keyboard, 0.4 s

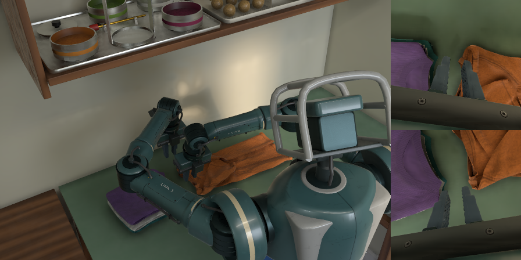R -57 965 1058, -13 96 24, 87 0 49, 20. L -128 964 1181, -6 99 13, 87 -1 49, 20. Base. Camera 1075, -2 59 80, 100 4 0

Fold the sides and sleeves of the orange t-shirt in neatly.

R> d30 r4 w17 k3 e8 j1 z3 L> d1 f1 e3 z5
